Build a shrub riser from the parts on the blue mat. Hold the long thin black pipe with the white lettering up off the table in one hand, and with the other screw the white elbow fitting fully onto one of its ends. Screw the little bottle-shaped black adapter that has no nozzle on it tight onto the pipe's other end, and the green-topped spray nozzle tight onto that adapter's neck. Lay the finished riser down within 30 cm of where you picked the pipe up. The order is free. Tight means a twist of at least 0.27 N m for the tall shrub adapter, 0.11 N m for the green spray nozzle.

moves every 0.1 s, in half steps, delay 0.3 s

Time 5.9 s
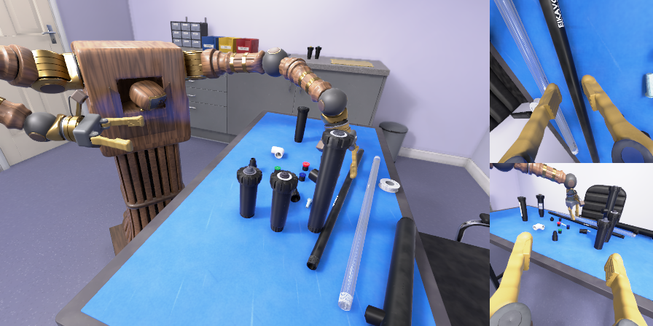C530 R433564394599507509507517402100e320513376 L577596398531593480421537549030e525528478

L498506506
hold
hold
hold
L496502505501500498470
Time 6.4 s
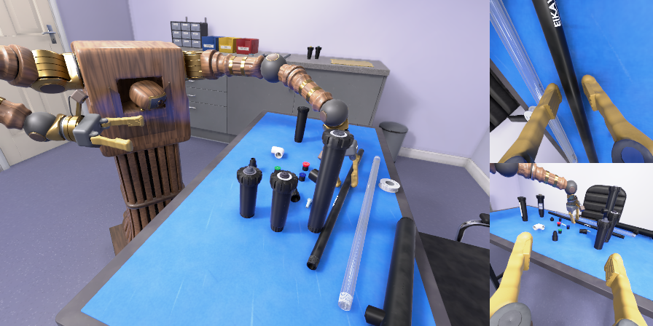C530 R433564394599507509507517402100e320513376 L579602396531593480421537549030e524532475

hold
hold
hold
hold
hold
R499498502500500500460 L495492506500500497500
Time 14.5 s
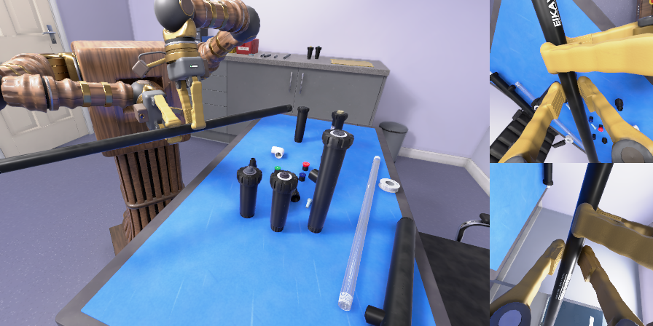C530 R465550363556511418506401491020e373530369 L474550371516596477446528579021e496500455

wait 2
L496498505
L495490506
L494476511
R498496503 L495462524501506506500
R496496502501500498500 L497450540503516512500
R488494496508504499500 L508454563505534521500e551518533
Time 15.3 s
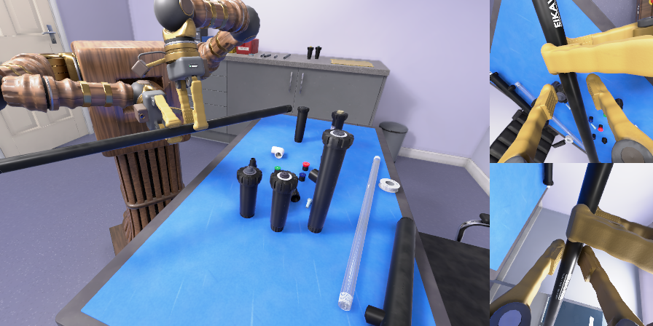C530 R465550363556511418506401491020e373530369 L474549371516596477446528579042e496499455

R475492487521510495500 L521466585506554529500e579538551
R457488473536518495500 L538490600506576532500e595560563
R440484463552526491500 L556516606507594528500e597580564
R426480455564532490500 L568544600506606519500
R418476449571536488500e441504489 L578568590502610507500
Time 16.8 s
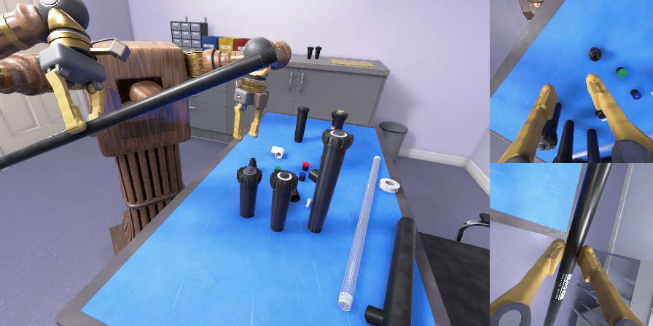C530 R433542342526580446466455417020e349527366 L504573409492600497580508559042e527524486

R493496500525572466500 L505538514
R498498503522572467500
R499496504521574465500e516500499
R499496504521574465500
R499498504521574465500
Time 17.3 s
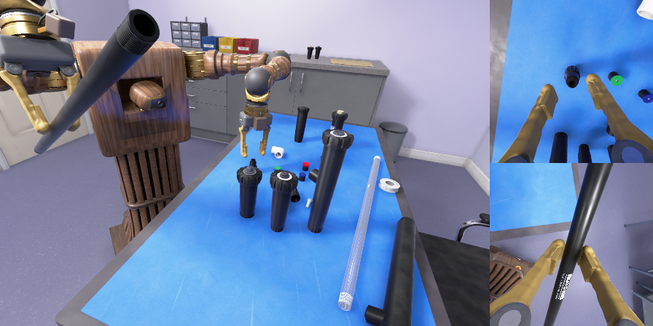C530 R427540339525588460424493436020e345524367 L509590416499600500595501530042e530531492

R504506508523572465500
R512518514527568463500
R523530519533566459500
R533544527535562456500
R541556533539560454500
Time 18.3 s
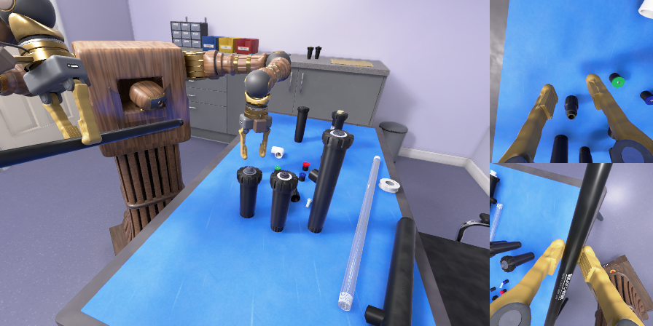C530 R435550344538587469418547533020e344534366 L509591416500600500595500530042e530531491

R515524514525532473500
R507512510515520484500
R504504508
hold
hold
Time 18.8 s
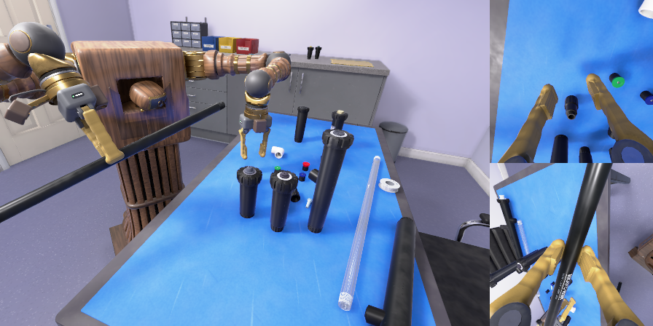C530 R441559348551582475448553567020e341541366 L509590416500600500595500530042e530531491

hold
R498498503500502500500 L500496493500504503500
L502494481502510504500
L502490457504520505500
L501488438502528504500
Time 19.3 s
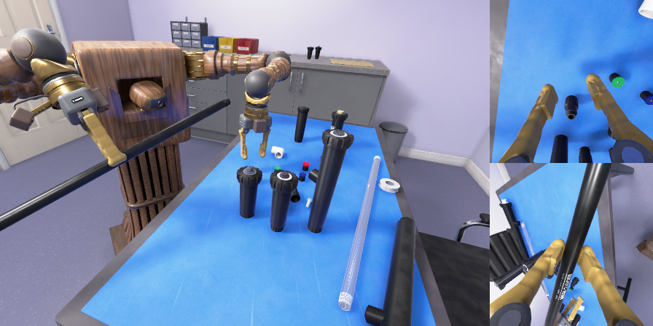C530 R441560348552582475451553569020e341542366 L509590416499600500596501530042e530531491

L501490428499534502500
L499494427496532499500e467510413
L498500446495526496500e472514430
L496504465495518494500e477516443
L498504483
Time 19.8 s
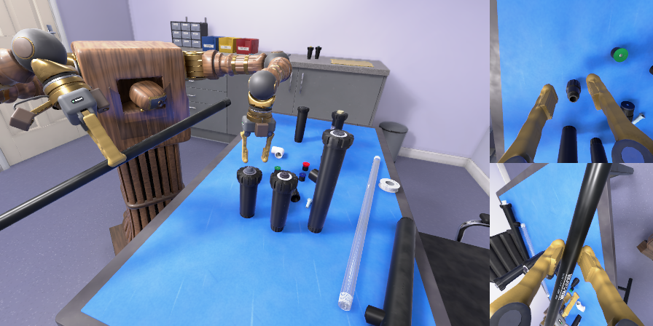C530 R441560348552582474452553570020e341542366 L510589405497600502599503512042e526530480

hold
hold
hold
hold
L496506505
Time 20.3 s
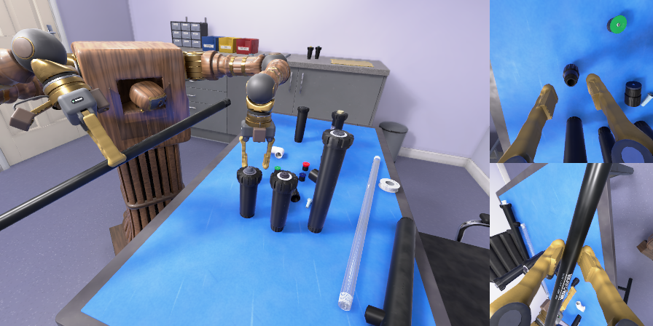C530 R441560348552582474452553570020e341542366 L510590399500600500600500504042e525531476

L496518505501500498500
L498538506
L498552506
L498558506
L498552506
L498540503e491534476
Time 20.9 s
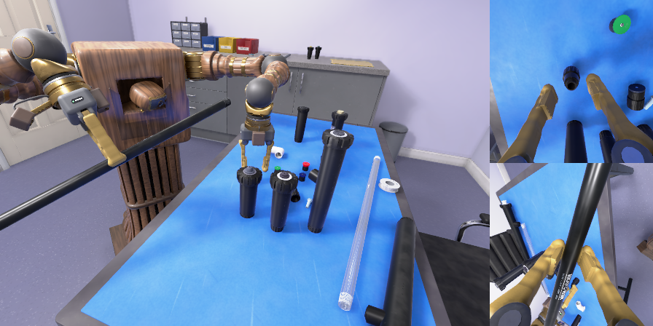C530 R441560348552582474452553570020e341542366 L510595400500600500600500504042e525533476

L498524503
L498512503
hold
hold
hold
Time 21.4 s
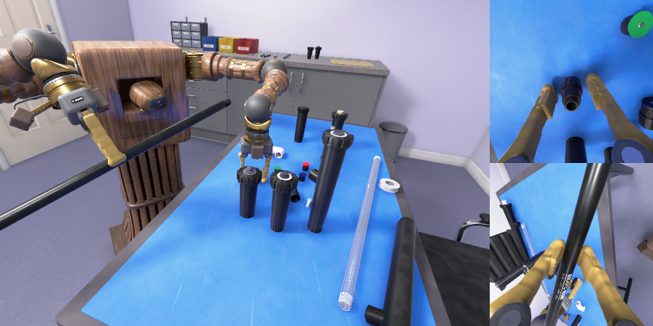C530 R441560348552582474452553570020e341542366 L510602400500600500600500504042e525536476

L499498502500500500460
L499498502500500500460
L498498503500500500460
L498498503
hold
hold
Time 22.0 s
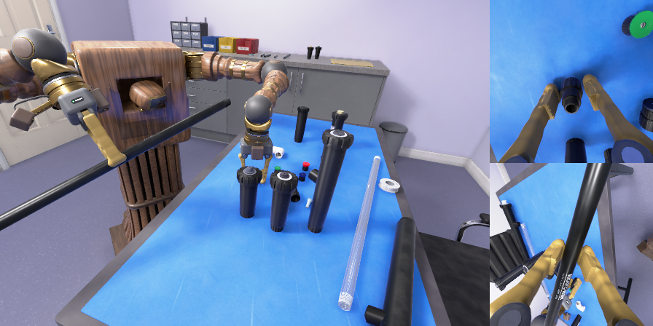C530 R441560348552582474452553570020e341542366 L510603400500600500600500504027e525537476

L498490503
L498482503500498500500
L496466505500494503500
L495452506504488505500
L491440508506472512500
L489436512513454520500e488492479
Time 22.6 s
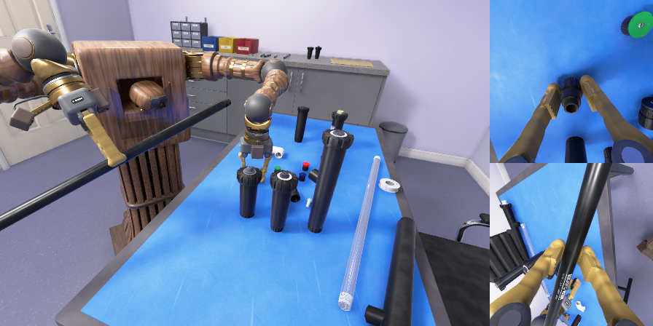C530 R441560348552582474452553570020e341542366 L510601400500600500600500505027e525536476

L485436514517432528500e488496476
L482440517522416534500e489502477
L480440517527406535500e489500477
L478440516531400533500e489496477
L480440513536398529500e488494476
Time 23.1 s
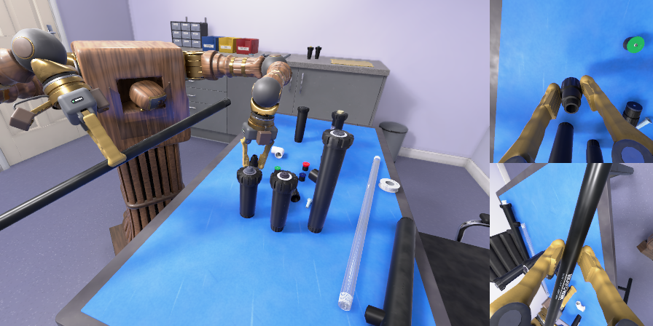C530 R441560348552582474452553570020e341542366 L508589402485599506592511538027e525532476

L482440511538398526500e489494477
L486440509541398523500e490494483
L487440508541398518500e492494487
L488440506542396517500
L489438504542396514500
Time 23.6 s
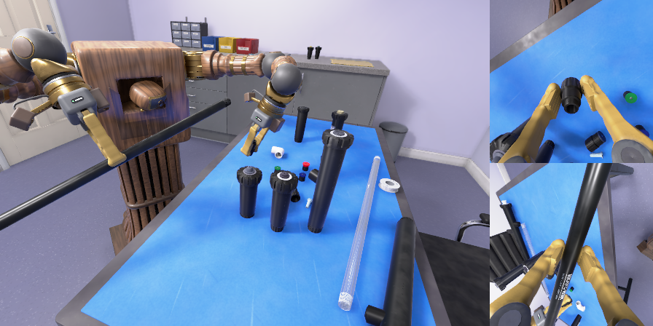C530 R441560348552582474452553570020e341542366 L505578404462592509548511587027e525530477

L490438503542396514500
L492438504541396515500e498478509
L495438504538396516500e502484514
L495438504536396519500e505486521
L495438504532396524500e507484535
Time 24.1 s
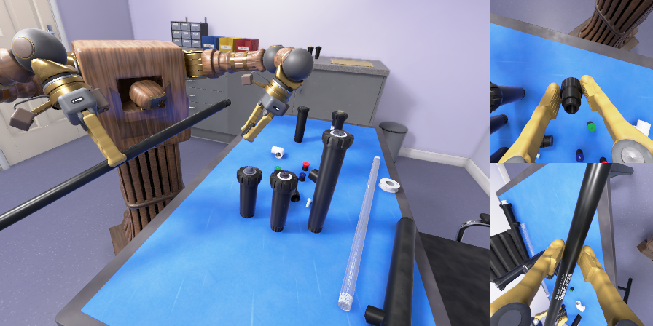C530 R441560348552582474451553570020e341542366 L503565404447585500471482594027e526524482

L496438505529394529500e509488544
L497438508523398537500
L496438512517402545500e509486569
L492442517508412556500e500462580
L495446521502420564500e490446587
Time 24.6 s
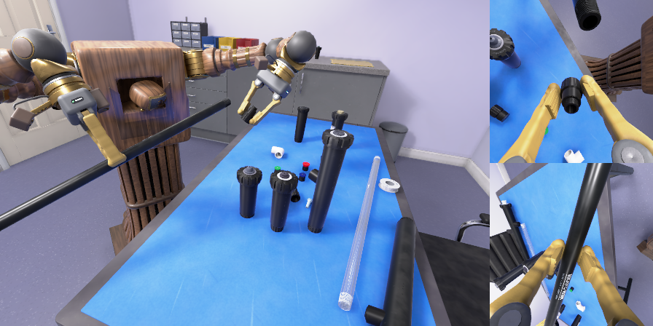C530 R441560348552582474451553570020e341542366 L502553404441578477423456546027e529520495

L495450524494432572500e492468581
L495454524489444579500e499506572
L488464516485460574500e505530544
L482476507486474562500e508532513
L481486496489486542500e507518488
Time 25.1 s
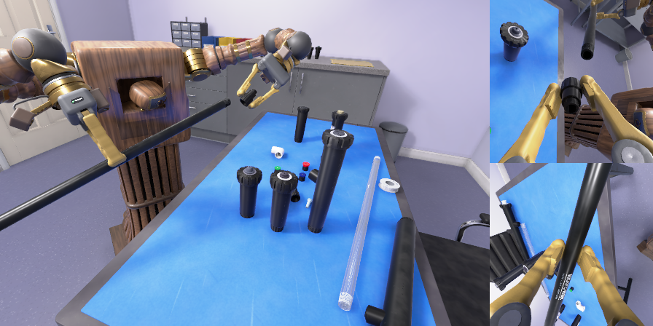C530 R441560348552582474451553570020e341542366 L501543407435554447433426508027e528514513

L481494488494494525500e505504469
L487498490496498512500e504496461
hold
hold
hold
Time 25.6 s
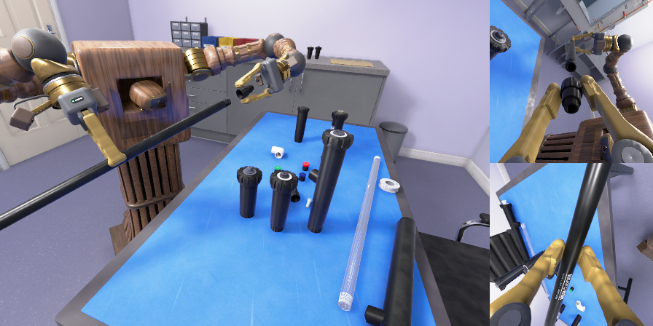C530 R441560348552582474452553570020e341542366 L498540407430525433462408506027e529519522

hold
L492498497505498494500
L487496488510496487500
L481496476518492479500e483430442
L477494468522490474500e471406431
L478496469522490474500e462398430
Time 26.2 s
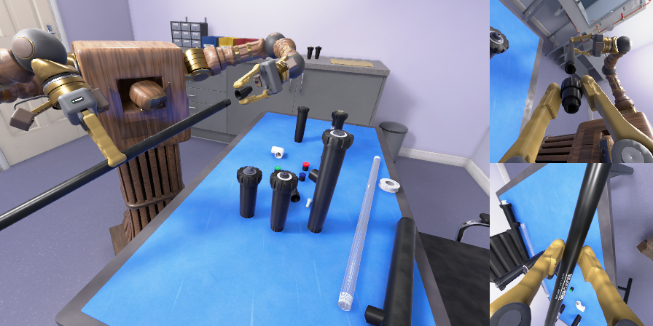C530 R441560348552582474452553570020e341542366 L498540405430525433462408505027e529518521

L482496477517490478500e463414435
L488498486511494486500e472442444
L489498492506496492500e481466451
L492500494e491482456
L491500496e494490458
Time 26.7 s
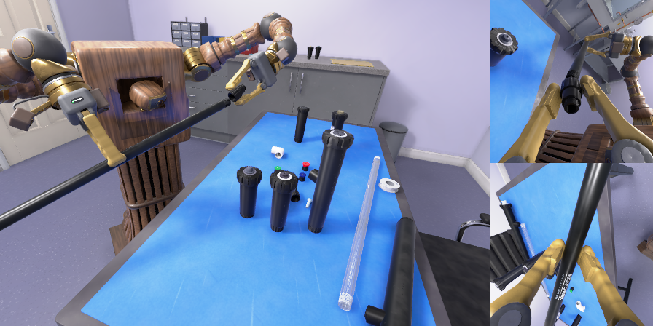C530 R441560348552582474452553570020e341542366 L494539399439544434448415491027e523502514

L496504499e497496460
L499508502499500502500e500502463
L502510501496502505500e509514464
L502510501491504508500e516526465
L499508502486506515500e522540467
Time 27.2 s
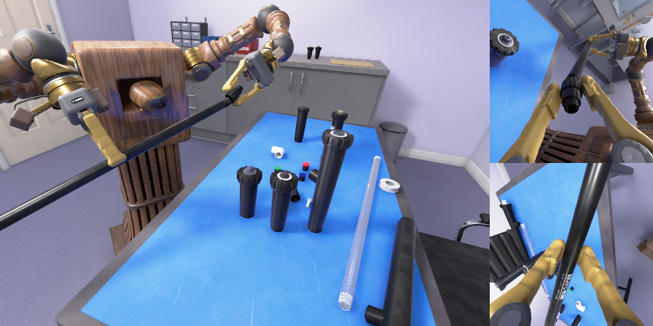C530 R441560348552582474452553570020e341542366 L492540398441547434446416489027e520496511

L499504502482508521500e527550467
L497500500479508525500
L494498498481508523500
L490496497484506518500
L486496495
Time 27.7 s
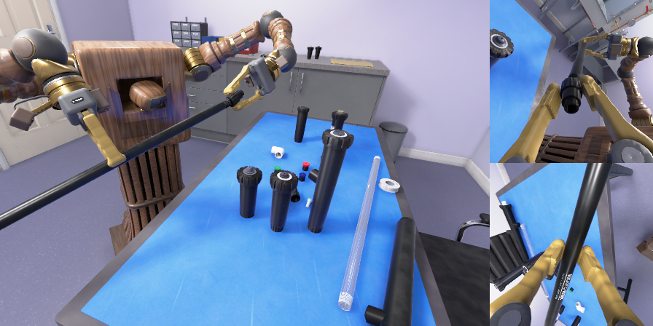C530 R441560348551582474451553570020e341542366 L493542397434534433455410499027e524502510

L485496496495502506500
hold
hold
hold
L491500498488506486500
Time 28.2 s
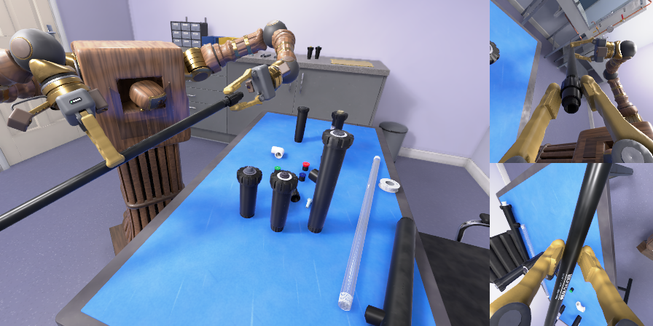C530 R441560347552582474452553570020e341542366 L492541396429523433464407507027e526508509

L491498498473510473500
L493500500451518451500
L492500501434522434500
L492500501418528419500
R504494508 L490500500406532408500
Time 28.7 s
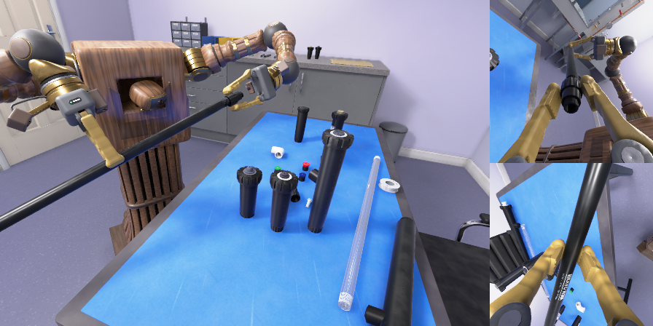C530 R441560347551582474452553570020e341542366 L492541396429522433457411516027e527509509

L490500500398534402500e513544472
L490500500395536400500e513548475
L492500501396536398500e513550472
L492502501396536398500
L492502501396536398500
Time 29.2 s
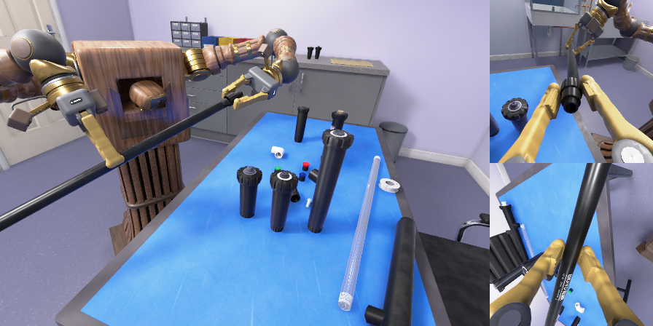C530 R441560347551582474451553569020e341542366 L491541396429523434430471565027e529514510

L492502501395536400500
L490502500394536399500
L491502498394536399500
L491502498394536399500
L491502498395536400500
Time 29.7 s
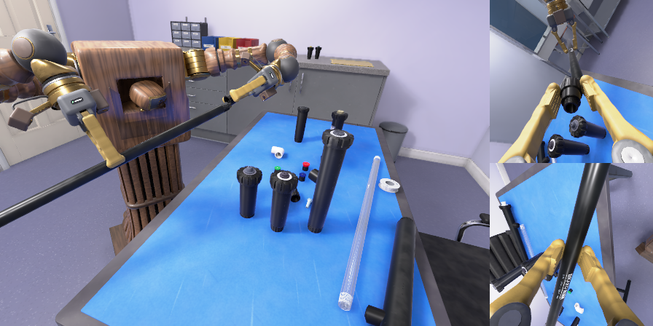C530 R441560347551582473451553569020e341542366 L491541396429525434468572562027e531524512

L491502498395536400500
L491502498395536400500e504540471
L491502498394536399500e504542468
L491502498394536399500e503544465
L491500498394536399500e502540467
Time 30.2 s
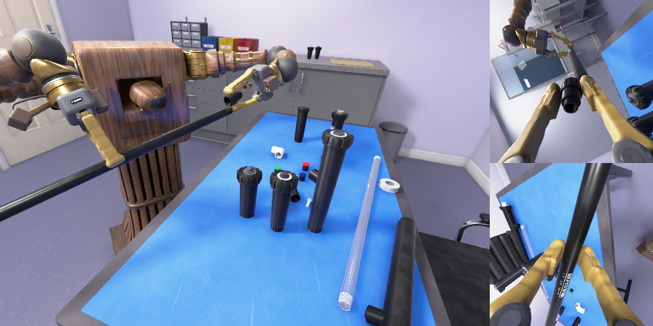C530 R441560347551582473451553570020e341542366 L491542396430525433538593495027e532530512

L491500498395536400500e503542465
L491500498395536400500
R503496510500496497500 L492498497395536400500
L492498497394536399500
L492498497394536399500
